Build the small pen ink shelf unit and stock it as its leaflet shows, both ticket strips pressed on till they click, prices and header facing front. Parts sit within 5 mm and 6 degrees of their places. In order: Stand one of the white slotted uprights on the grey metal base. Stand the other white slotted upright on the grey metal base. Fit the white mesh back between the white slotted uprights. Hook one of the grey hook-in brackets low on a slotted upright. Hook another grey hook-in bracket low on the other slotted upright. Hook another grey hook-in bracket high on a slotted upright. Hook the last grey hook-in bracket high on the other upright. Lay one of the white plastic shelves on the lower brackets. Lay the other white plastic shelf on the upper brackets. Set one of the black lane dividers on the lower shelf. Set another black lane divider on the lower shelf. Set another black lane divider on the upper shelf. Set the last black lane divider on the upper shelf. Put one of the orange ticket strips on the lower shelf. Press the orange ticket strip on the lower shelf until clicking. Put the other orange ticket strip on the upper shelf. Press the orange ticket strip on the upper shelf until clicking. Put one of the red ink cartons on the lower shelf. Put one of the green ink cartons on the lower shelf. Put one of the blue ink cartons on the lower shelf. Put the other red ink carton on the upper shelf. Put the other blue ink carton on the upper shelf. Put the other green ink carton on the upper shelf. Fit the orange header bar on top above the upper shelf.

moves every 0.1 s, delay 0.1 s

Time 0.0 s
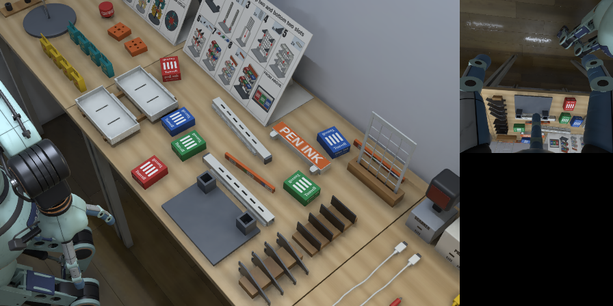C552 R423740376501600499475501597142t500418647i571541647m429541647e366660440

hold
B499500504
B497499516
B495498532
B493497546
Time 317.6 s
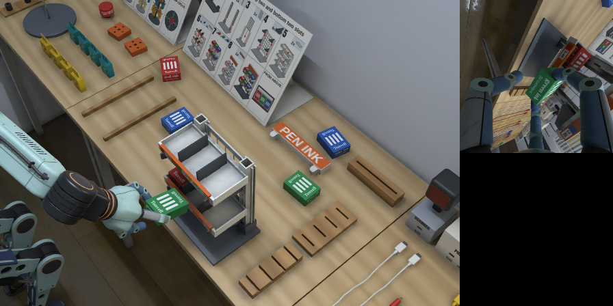C552 R455758405544582537564443552054t500468647i533517647m468517647e358696433

R506502502500496500500
R509503503499495500500i455495480
R511503504499495500500
R511501505500496500500
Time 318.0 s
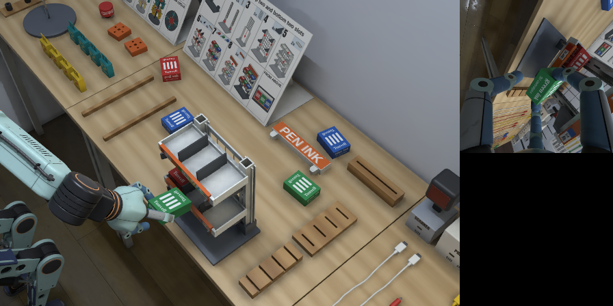C552 R457758406542582538562443554055t500468647i533517647m468518647e360699432

R511500506
R509501506500501499500m545495480
R507501506500504499500i455495480
R508503510500506500500i455495479m545495479
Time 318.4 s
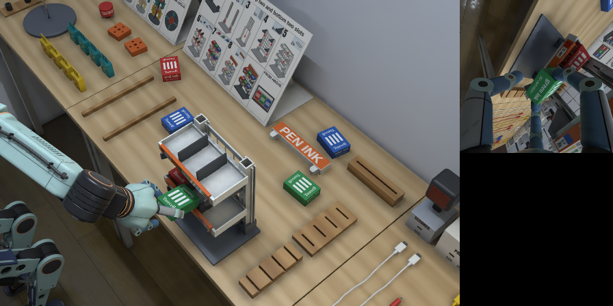C552 R462759408541582539560443557055t500468647i533517647m468518647e363703431

R511505515500507500500i455496479
R515507517500505500500m545496479
R518507518500503500500
R520507517i455495479
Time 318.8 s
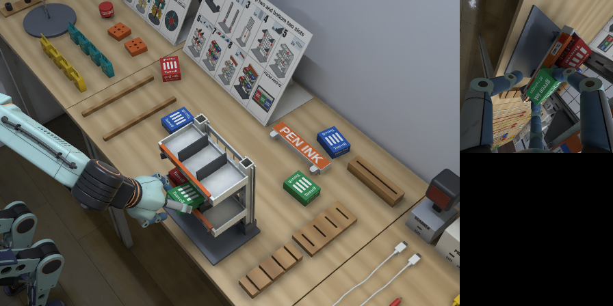C552 R466761413544582536564443552055t500468647i532518647m468518647e364702436

R521506516t500496500i457497481m543497481
R518504513t500494500i459498482m541498482
R513502510t500497500i458497481m542497481
R508501506t500487500i466503486m533503486
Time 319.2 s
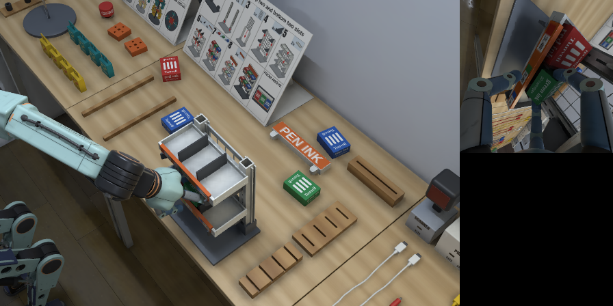C552 R474764421544583535565444551057t500466647i533519647m468519647e369708437

Rt500488500i469503487m531504487
Ri471504488m529504488
Ri472502489m528503489
Ri473502491m527502491
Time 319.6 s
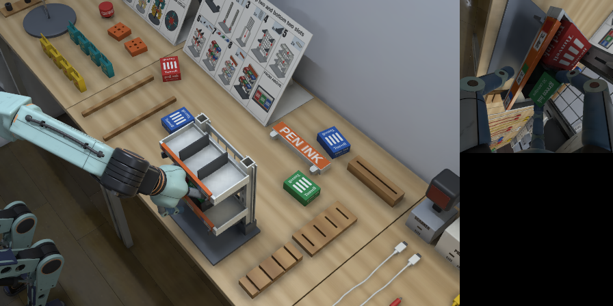C552 R477764423545582535565443551070t500452647i533524645m467525645e370709437

Ri474502492m526503492
Ri475503493m524500493
Ri477500495m522500494
Ri479499496m521499495
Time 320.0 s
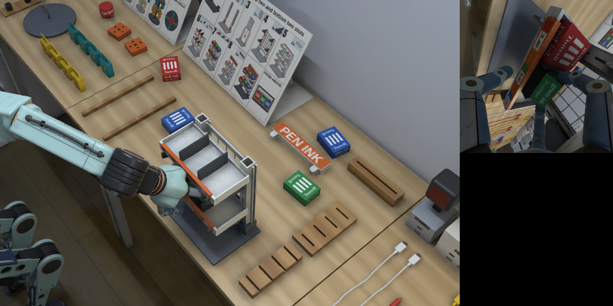C552 R477764423545582535565443551074t500451647i533527644m467528645e370709437

Ri480498497m519499496
Ri482498497m518498497
Ri483498498m517498498
Ri485498498m515498498
Ri486498498m514498498
Ri487498499m512498499
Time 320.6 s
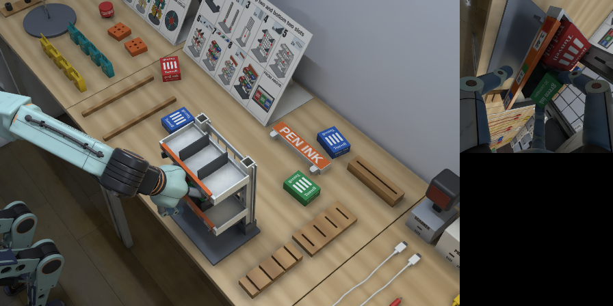C552 R477763423545582535565443550074t500451647i534527646m467527646e370709437

Ri489498499m511498499
Ri489501499m509498499
Ri491501499m509501499
Ri492501499m507501499
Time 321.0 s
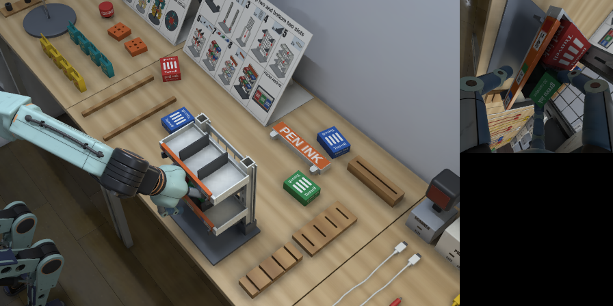C552 R477763423545582535565443550073t500451647i534526646m466525646e370709437

Ri494501500m506501500
Ri495501500m505501500
Ri496501500m503501500
Ri497501500m502501500
Ri498501500m501501500
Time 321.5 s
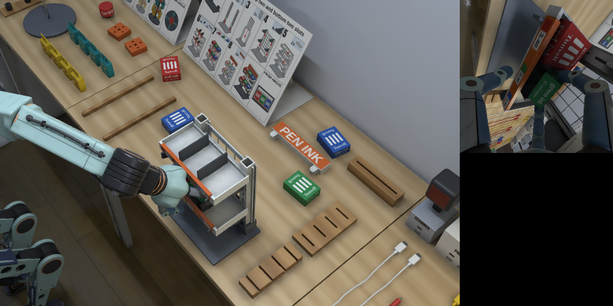C552 R477764423545582535565443551075t500451647i535527647m465527647e370709437

Ri500501500m500501500
Ri501501499m499500499
Ri502500499m498500499
Ri502500499m498500499
Ri503500500m495498500
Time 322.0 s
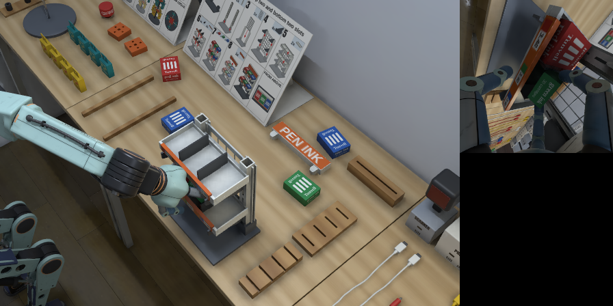C552 R477764423545582535565443551077t500451647i536527646m464527646e370709437

Ri504499500m495498501
Ri504499501
Ri505498500
Ri504498500
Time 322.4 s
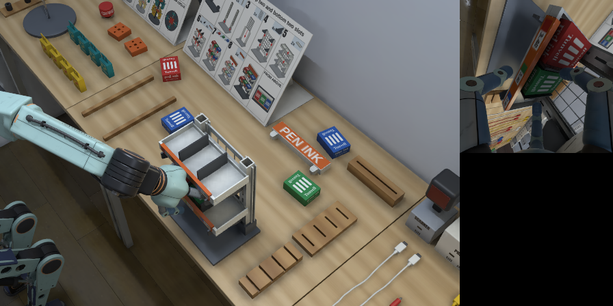C552 R477764423545582535565443550080t500451647i539526646m459525647e370709437

Ri504498500
hold
R496498498i500500501
R491496494i499501500
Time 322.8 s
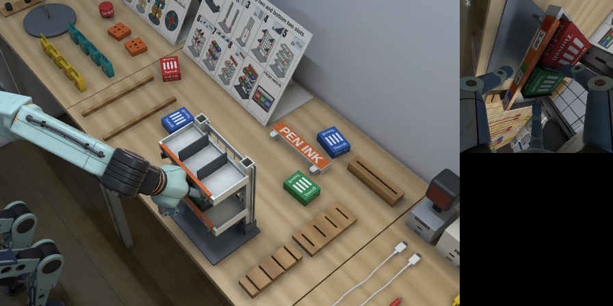C552 R477764423545582535565443550082t500451647i544524647m458525647e370709437

R486494489i498501500
R483494486
R484494487
R488496491
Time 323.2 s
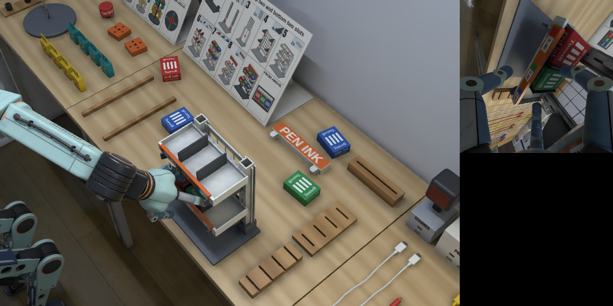C552 R471761418545582535565443550082t500451647i543525647m458525647e367705437

R493497495
hold
hold
R494503501501501503500t500501500i499499500m501499500
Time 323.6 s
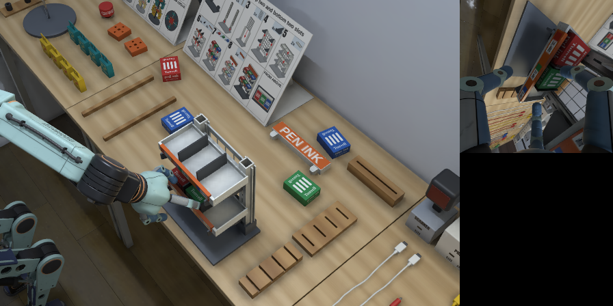C552 R468760416545582535565443551082t500451647i543525647m458525647e365702436

R485506502501503506500t500504499i496497499m504497499
R475509505501506510500t500501500i499500500m500499500
R466512509501508513500i499500500m500499500
R457515514501509516500i501501500
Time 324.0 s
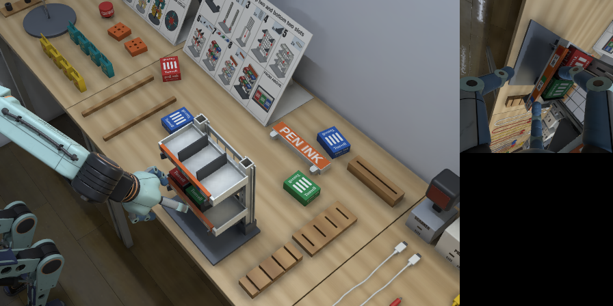C552 R462763417539585534572448546077t500454646i540523646m460523646e362699438

R452517520499509518500
R455519531495508518500
R464518542492506516500
R483512551490502511500
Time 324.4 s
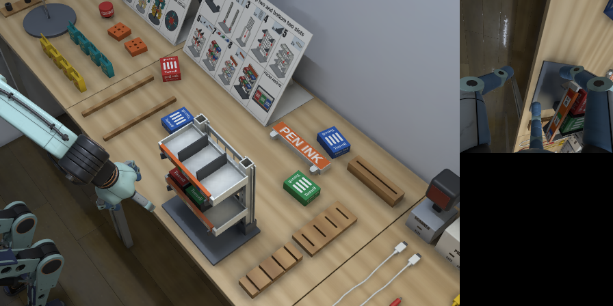C552 R442771426522594527588469536079t500452647i541524646m459523647e355688448

R499507559489499507500
R506503562491498505500
R507501562494498504500
R509502560496496503500
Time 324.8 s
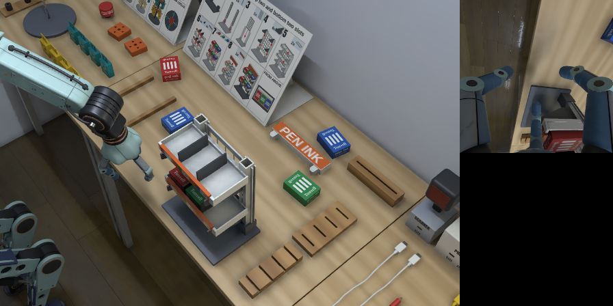C552 R439775453511599512591486539079t500452647i541524646m459523647e352685463

R513503561497494501500
R516505560498493499500
R517508558498493498500
R515510553499493498500
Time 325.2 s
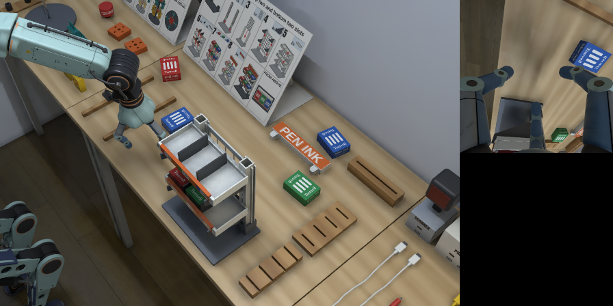C552 R444777480509599508587489547079t500452647i541524646m459523647e355688473

R513513547500493498500
R511515537500494497500
R508517527500495497500
R505516516
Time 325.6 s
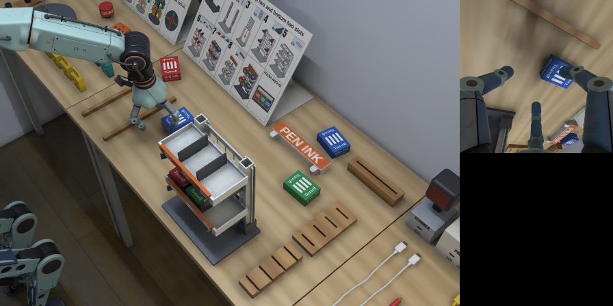C552 R450783499511599507582487556079t500452647i541524646m459523647e360694481

R502513508
R501507503
hold
hold
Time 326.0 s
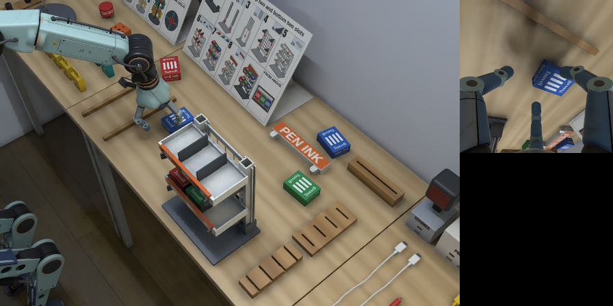C552 R451787503512599507581486557079t500452647i541524646m459523647e362697483

R499506499501499500500
R498513499
R499519499501499500500
R500520500
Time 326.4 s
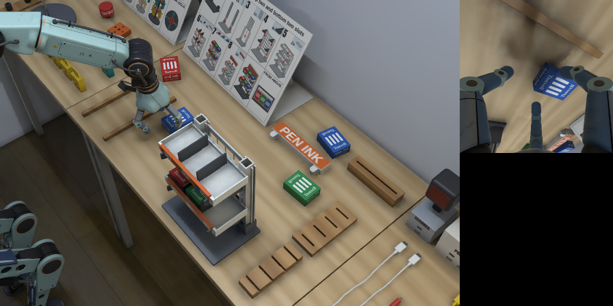C552 R450791503512599509581485557079t500452647i541524646m459523647e363697483

R501518501
R501512501
R501506501
hold
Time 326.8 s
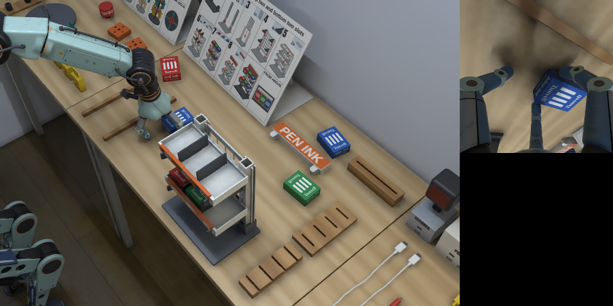C552 R450798503512599509580485558079t500452647i541524646m459523647e365700483

R500500500
Rt500505500i496497500m504498500
hold
Rt500505500i496497500m504498500
Rt500505500i496498500m505498500
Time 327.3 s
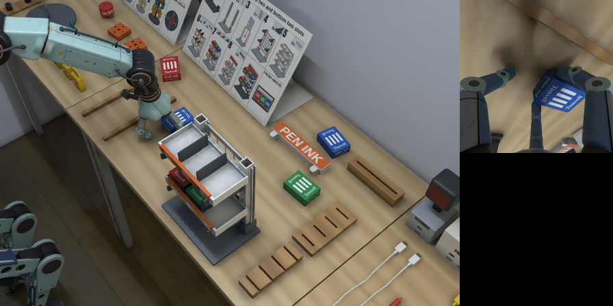C552 R451798503512599509580485558073t500456647i539522646m461522647e365700483

Rt500505500i496498500m505498500
Ri496498500m504498500
Rt500502499m503498499
hold
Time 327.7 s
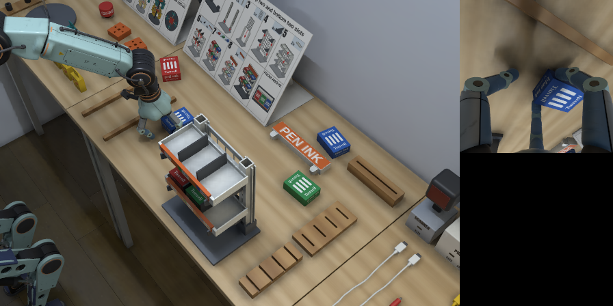C552 R451798503512599509580485558064t500461647i536520646m465520647e365700483

R500500500501500499500m502499499
R501498501503500495500
R502496501506500491500
R501495501509500488500
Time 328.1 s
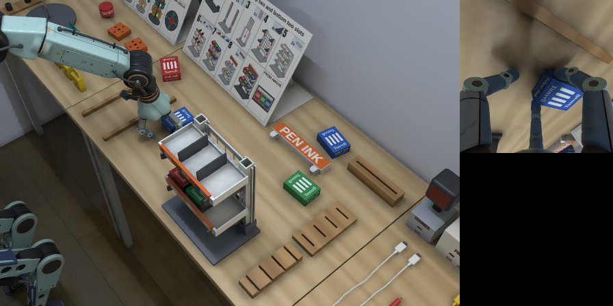C552 R451798503515598511580481557063t500462646i536520647m465519646e364699483

R501495502510500486500
R502496502510500486500
R502498501510500487500
R501499500508500489500
